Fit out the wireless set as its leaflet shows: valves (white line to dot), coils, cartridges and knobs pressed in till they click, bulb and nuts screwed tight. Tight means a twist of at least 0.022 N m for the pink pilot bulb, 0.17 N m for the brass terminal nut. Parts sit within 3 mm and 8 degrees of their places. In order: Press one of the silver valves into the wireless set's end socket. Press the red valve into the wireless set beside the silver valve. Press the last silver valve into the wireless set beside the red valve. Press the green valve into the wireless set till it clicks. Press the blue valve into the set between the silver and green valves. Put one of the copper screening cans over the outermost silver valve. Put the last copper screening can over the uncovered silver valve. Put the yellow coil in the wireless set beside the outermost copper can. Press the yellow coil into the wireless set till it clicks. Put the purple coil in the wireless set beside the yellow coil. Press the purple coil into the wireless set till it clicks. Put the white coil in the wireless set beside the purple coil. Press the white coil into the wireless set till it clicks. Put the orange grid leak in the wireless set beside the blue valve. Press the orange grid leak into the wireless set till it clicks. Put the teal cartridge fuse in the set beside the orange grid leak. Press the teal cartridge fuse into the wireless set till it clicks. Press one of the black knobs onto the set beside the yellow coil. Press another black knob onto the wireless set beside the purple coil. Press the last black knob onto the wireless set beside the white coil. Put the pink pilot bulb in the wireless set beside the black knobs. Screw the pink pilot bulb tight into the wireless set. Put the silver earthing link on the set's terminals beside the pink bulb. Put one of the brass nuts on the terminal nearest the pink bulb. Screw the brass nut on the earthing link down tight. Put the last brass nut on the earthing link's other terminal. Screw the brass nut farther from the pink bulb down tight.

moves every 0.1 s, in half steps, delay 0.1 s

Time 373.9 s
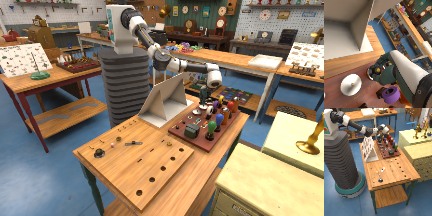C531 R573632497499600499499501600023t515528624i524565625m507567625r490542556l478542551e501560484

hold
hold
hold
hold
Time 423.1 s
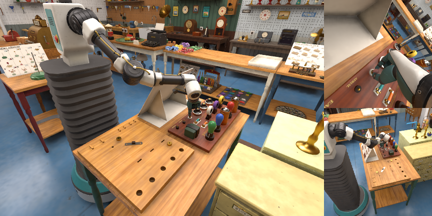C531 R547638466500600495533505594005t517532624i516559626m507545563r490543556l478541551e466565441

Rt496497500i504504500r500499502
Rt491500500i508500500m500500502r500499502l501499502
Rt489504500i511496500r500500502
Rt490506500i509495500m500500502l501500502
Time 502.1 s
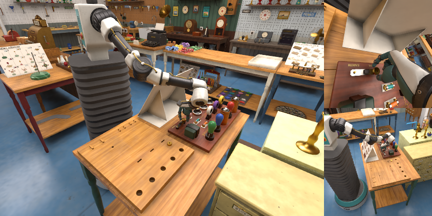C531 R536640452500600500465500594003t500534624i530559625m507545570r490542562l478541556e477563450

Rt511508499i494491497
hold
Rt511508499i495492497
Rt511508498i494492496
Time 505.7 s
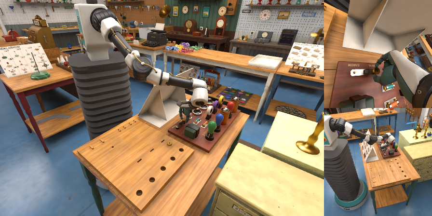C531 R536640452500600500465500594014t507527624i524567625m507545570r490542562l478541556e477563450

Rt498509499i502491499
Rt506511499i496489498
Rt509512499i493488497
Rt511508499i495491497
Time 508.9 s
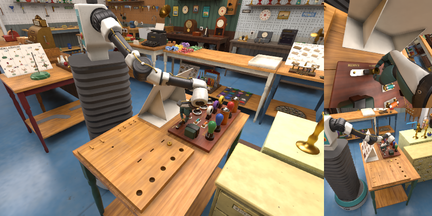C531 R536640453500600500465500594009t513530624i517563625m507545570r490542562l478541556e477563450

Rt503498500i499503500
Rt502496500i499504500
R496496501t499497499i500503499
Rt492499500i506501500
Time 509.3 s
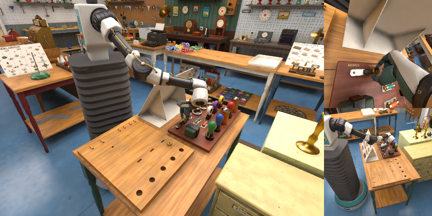C531 R536640452500600500465500594014t517527624i515567625m507545570r490542562l478541556e477563450

Rt486503500i512497500
Rt485507500i513494500
Rt491508500i508493500
Rt500509499i501492499
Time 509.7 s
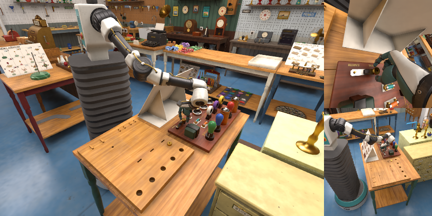C531 R536640452500600500465500594009t501530624i529563625m507545570r490542562l478541556e477563450

Rt507512499i495489498
Rt510512498i494488496
Rt511508499i495491497
hold
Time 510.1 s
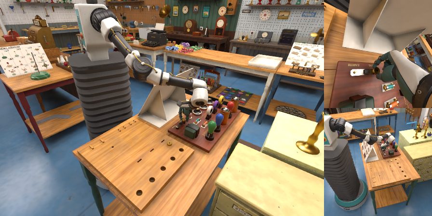C531 R536640452500600500465500594001t502536624i528558625m507545570r490542562l478541556e477563450

Rt511508498i494492496
Rt512508497i494492496
Rt513509497i494491496
Ri494490496
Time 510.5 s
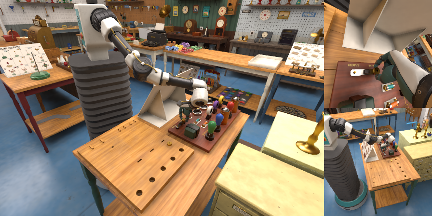C531 R536640452500600500465500594006t506532624i524561625m507545570r490542562l478541556e477563450

Rt512512496i495489496
Rt511513496
Ri499488496
Rt503499500i498501500
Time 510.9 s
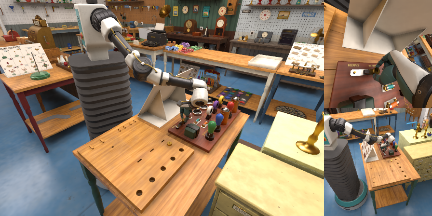C531 R536640453500600500465500594009t514530624i517563625m507545570r490542562l478541556e477563450

Rt502496500i499504500
Ri499504500
Rt495498499i504502499
Rt488501500i510499500
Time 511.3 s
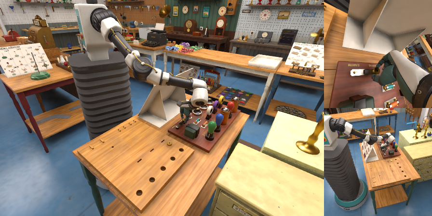C531 R536640452500600500465500594015t516526624i515567625m507545570r490542562l478541556e477563450

Rt485505500i514495500
Rt488507500i512493500
Rt496509499i504492499
Rt505511499i497490498
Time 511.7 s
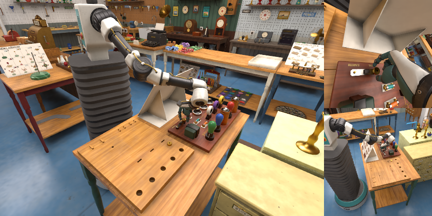C531 R536640452500600500465500594007t500531624i531561625m507545570r490542562l478541556e477563450

Rt510512499i493488497
Rt511508499
Ri495492497
Rt511508498i495492496
Rt511508498i494492496
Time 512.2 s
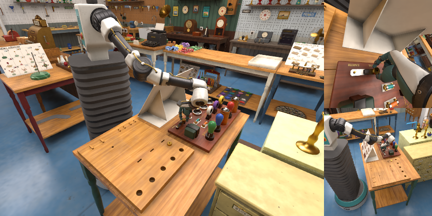C531 R536640452500600500465500594002t503535624i528558625m507545570r490542562l478541556e477563450

Rt512509497i493492496
Rt513510497
Rt513511496i495490496
Ri496488496
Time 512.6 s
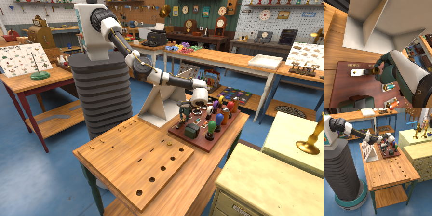C531 R536640452500600500465500594007t508531624i521562625m507545570r490542562l478541556e477563450

Rt509513496i497488496
Rt504500500i497500500
Rt503497500i499503500
Rt502496500i499504500
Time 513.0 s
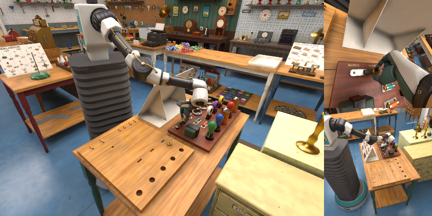C531 R536640452500600500465500594010t515529624i515564625m507545570r490542562l478541556e477563450

Rt498497500i502503500
Rt491500500i508500500
Rt486504500i513496500
Rt486507500i513493500
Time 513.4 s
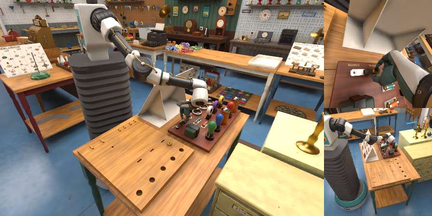C531 R536640452500600500465500594016t513526624i518567625m507545570r490542562l478541556e477563450

Rt492508499i507493499
Rt501510499i499491498
Rt508512499i494489497
Rt510512499i494488497
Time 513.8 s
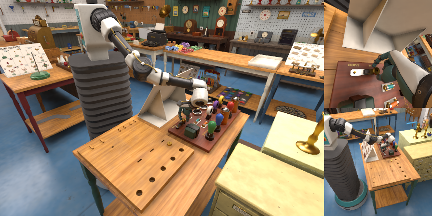C531 R536640452500600500465500594002t500535624i530559624m507545570r490542562l478541556e477563450

Rt511508499i495491497
Ri495492497
Rt511508498i494492496
Rt512508497i494492496
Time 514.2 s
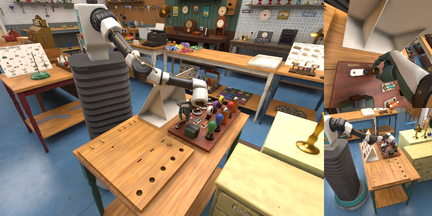C531 R536640452500600500465500594002t503535624i527558625m507545570r490542562l478541556e477563450

Rt513509497i494491496
Rt513510496i494490496
Rt512512496i495489496
Ri497488496
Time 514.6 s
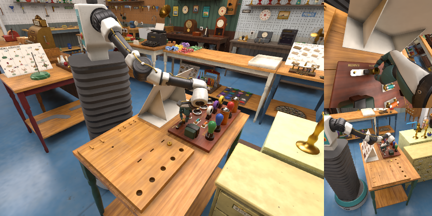C531 R536640452500600500465500594008t509531624i521562625m507545570r490542562l478541556e477563450

Rt508514496
Rt503499500i498502500
Rt502496500i498505500
R496496501t500496500i499504500
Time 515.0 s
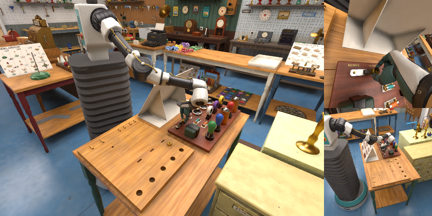C531 R536640452500600500465500594010t515529624i516564625m507545570r490542562l478541556e477563450

Rt494498500i505502500
Rt488502500i512498500
Rt485506500i514494500
Rt490508499i510492499
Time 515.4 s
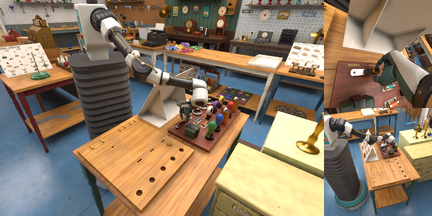C531 R536640452500600500465500594015t510526624i521567626m507545570r490542562l478541556e477563450

Rt498509499i502492499
Rt506511499i496489498
Rt509512499i493488497
Rt511508499i495491497
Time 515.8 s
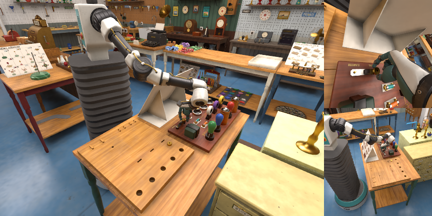C531 R536640452500600500465500594002t501535624i529558625m507545570r490542562l478541556e477563450

Ri495492497
Rt511508498i495492496
Rt511508498i494492496
Rt512509497i494491496
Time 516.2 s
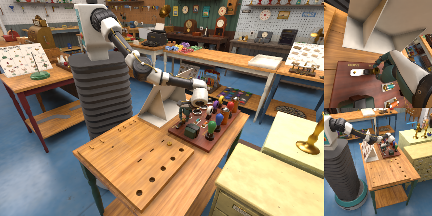C531 R536640452500600500465500594004t504534624i526559625m507545570r490542562l478541556e477563450

Rt512510497i494490496
Rt512511496i495489496
Rt511513496i496489496
Rt510514496i498488496
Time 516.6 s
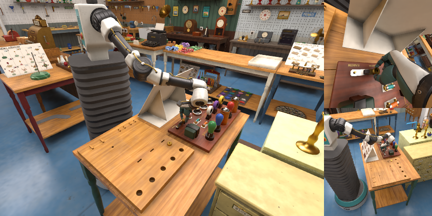C531 R536640452500600500465500594009t511530624i518563625m507545570r490542562l478541556e477563450

Rt504500500i498501500
Rt502497500i499504500
Rt501496500i499504500
Rt497497499i503502499
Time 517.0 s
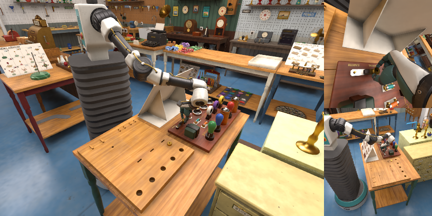C531 R536640452500600500465500594013t516528624i515566625m507545570r490542562l478541556e477563450

Rt490500500i509499500
Rt485505500i513496500
Rt486507500i512493500
Rt495508499i506493499
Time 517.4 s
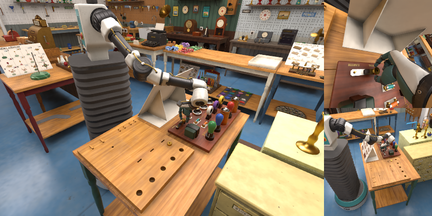C531 R536640452500600500465500594011t503529624i526565625m507545570r490542562l478541556e477563450

Rt503510499i498490498
Rt509512499i494488497
Rt511508500i494491498
Rt511508499
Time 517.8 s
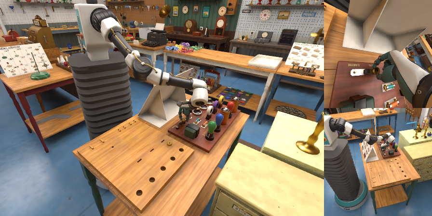C531 R536640452500600500465500594001t502535624i528558625m507545570r490542562l478541556e477563450

hold
Rt511508498i495491496
Rt512509497i494491495
Rt512509496i493491495
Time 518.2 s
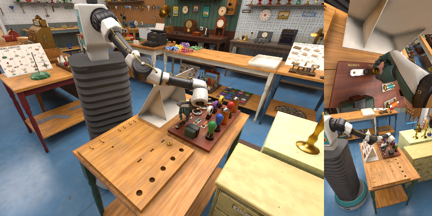C531 R536640452500600500465500594004t504533624i525560625m507545570r490542562l478541556e477563450

Rt513511496i494490496
Rt512512496i495489496
hold
Rt505500500i498500500
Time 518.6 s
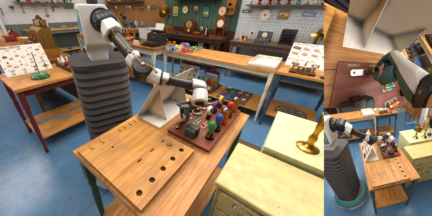C531 R536640452500600500465500594010t513530624i516563625m507545570r490542562l478541556e477563450

Rt502498500i499502500
Rt501496500i499504500
Rt499497500i501503500
Rt493499500i507501500
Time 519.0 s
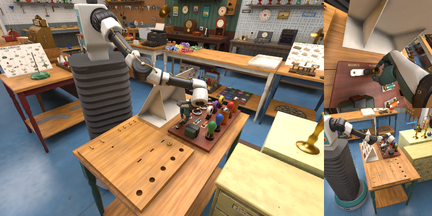C531 R536640452500600500465500594014t516527624i515567625m507545570r490542562l478541556e477563450

Rt487503500i512497500
Rt485507500i513494500
Rt491508499i509493499
Rt500509499i501491498
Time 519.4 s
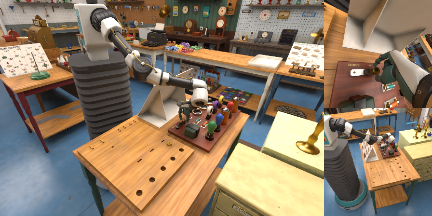C531 R536640452500600500465500594009t501530624i529563625m507545570r490542562l478541556e477563450

Rt507511499i495489497
Rt510512499i493488497
Rt511508500i495491498
Rt511508499i495492497
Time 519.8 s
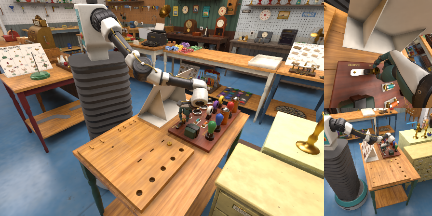C531 R536640452500600500465500594001t502535624i528558625m507545570r490542562l478541556e477563450

Rt511508498i495492496
Rt512508497i494492496
Rt512509497i494491496
Rt513510496i494490496
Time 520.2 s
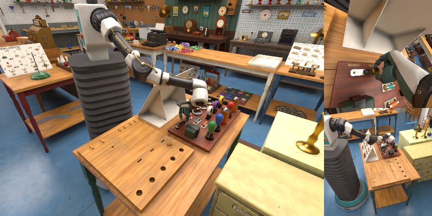C531 R536640452500600500465500594006t506532624i524561625m507545570r490542562l478541556e477563450

Rt512512496i495489496
Ri496488496
Rt508514496
Rt503499500i498501500
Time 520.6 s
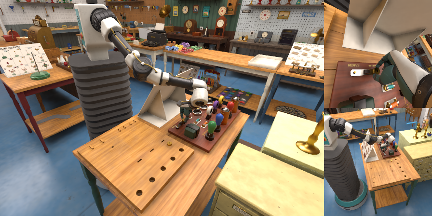C531 R536640452500600500465500594010t514530624i516563625m507545570r490542562l478541556e477563450

Rt502496500i499504500
Ri500504500
Rt495498499i504502499
Rt488501500i510499500
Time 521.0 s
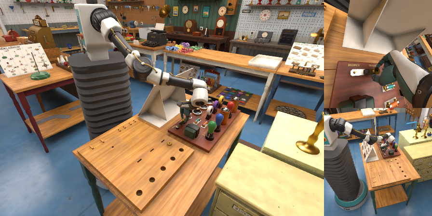C531 R536640452500600500465500594015t516526624i515567625m507545570r490542562l478541556e477563450

Rt485505500i514495500
Rt488507500i512493500
Rt496509499i504492499
Rt505511499i497490498
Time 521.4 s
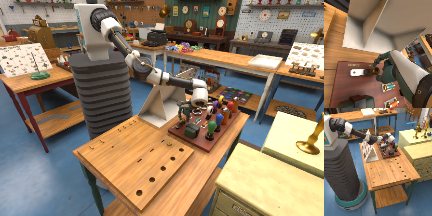C531 R536640452500600500465500594007t500531624i531562625m507545570r490542562l478541556e477563450

Rt510512499i493488497
Rt511508499i494491497
Rt511508499
Ri495492496
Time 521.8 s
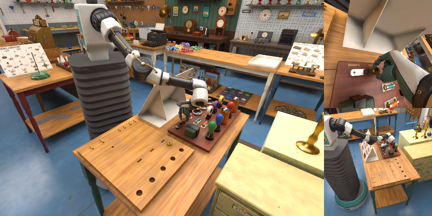C531 R536640452500600500465500594002t503535624i527558625m507545570r490542562l478541556e477563450

Rt511508498i494492496
Rt512509497i494491496
Rt513510496i494490496
Rt513511496i495489496
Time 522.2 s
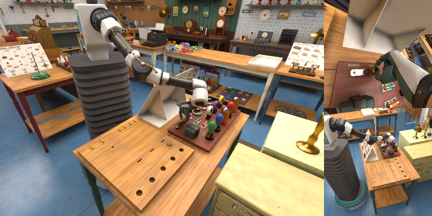C531 R536640452500600500465500594006t506532624i523561625m507545570r490542562l478541556e477563450

Ri495489496
Rt509514496
Rt504500500i498500500
Rt502497500i499503500
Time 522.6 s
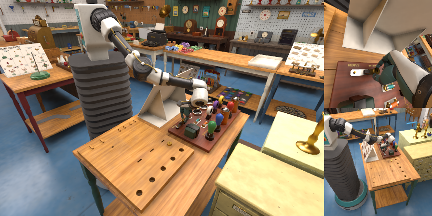C531 R536640452500600500465500594010t515530624i515564625m507545570r490542562l478541556e477563450

Rt501496500i499504500
Rt498497499i502503499
Rt491500500i508500500
Rt486504500i513496500
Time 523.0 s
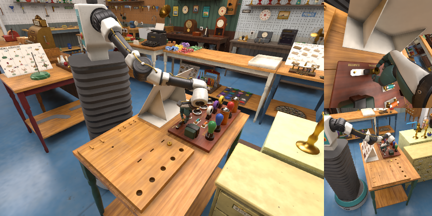C531 R536640452500600500465500594015t515526624i516567625m507545570r490542562l478541556e477563450

Rt486507500i513493500
Rt493508500i507493500
Rt501510499i499491498
Rt508512499i494488497
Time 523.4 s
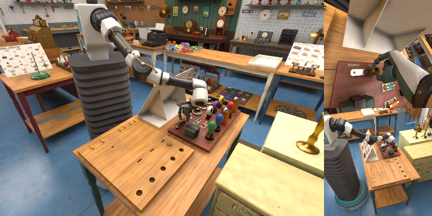C531 R536640452500600500465500594004t500533624i530560625m507545570r490542562l478541556e477563450

Rt510512498i494488496
R497496503t511508499i495491497
Ri495492497
Rt511508498i494492496
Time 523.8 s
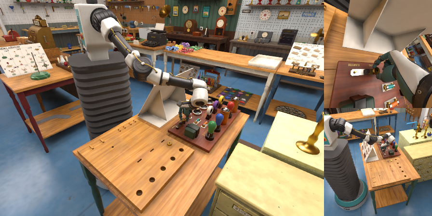C531 R536640452500600500465500594002t503535624i528558625m507545570r490542562l478541556e477563450

Rt512508497i494492496
Rt513509497i494491496
Rt513511496i494490496
Rt512512496i495489496
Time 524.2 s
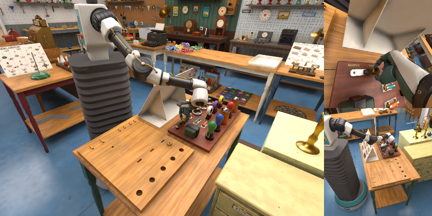C531 R536640452500600500465500594007t508531624i522562625m507545570r490542562l478541556e477563450

Ri497488496
Rt508514496
Rt503499500i498502500
Rt502496500i498505500
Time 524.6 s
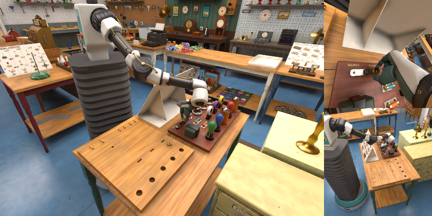C531 R536640453500600500465500594010t515530624i516563625m507545570r490542562l478541556e477563450

Rt500496500i499504500
Rt494498500i505502500
Rt488502500i512498500
Rt485506500i514494500
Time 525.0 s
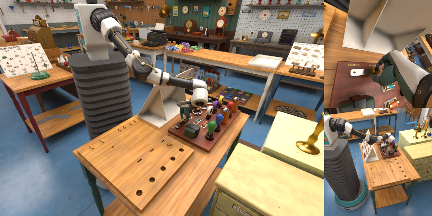C531 R536640452500600500465500594016t512526624i518568625m507545570r490542562l478541556e477563450

Rt490508499i510492499
Rt498509499i502492499
Rt506511499i496490498
Rt509512499i493488497
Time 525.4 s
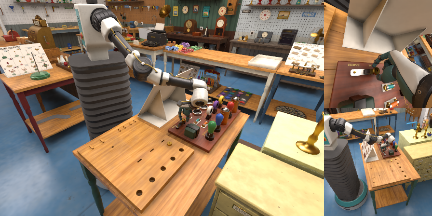C531 R536640452500600500465500594002t501535624i529559625m507545570r490542562l478541556e477563450

Rt511508499i495491497
Ri495491497
Rt511508498i495491496
Rt511508498i494491496
Rt512509497i494491496
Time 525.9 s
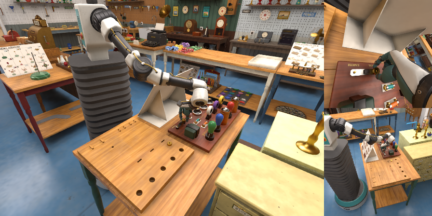C531 R536640452500600500465500594003t504534624i526559625m507545570r490542562l478541556e477563450

Rt512510497i494491496
Rt512512496i495489496
Rt511513496i496488496
hold
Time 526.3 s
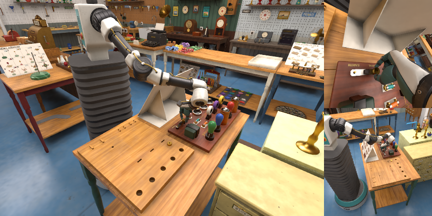C531 R536640452500600500465500594009t510530624i519563625m507545570r490542562l478541556e477563450

Rt504500500i498501500
Rt503497500i499504500
Rt502496499
Rt497497499i503503499
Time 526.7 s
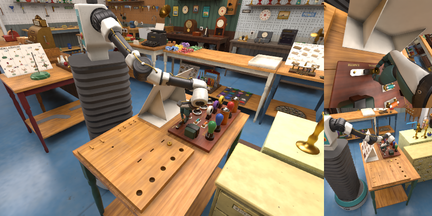C531 R536640452500600500465500594012t516528625i515565626m507545570r490542562l478541556e477563450

Rt490500500i509500500
Rt485505500i513496500
Rt486507500i512493500
Rt494508500i506492499
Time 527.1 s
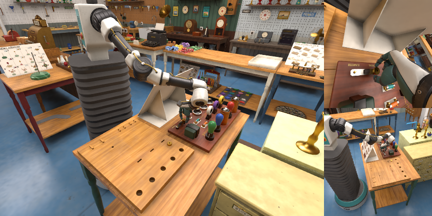C531 R536640452500600500465500594013t506527624i524566625m507545570r490542562l478541556e477563450

Rt503510499i498490498
Rt510512499i494488497
Rt511508499i494491497
Rt511508499
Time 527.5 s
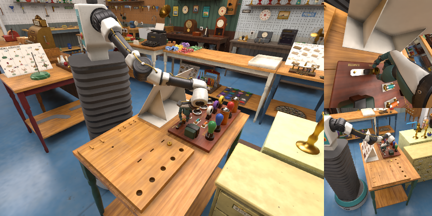C531 R536640452500600500465500594001t502535624i529558625m507545570r490542562l478541556e477563450

Ri495492497
Rt511508498i494492496
Rt512509497i494491496
Rt513510497i494491496
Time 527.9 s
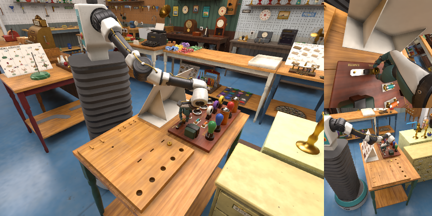C531 R536640452500600500465500594004t504534624i525560625m507545570r490542562l478541556e477563450

Ri495490496
Rt511512496i495489496
Rt510513495
Rt505500499i497500500
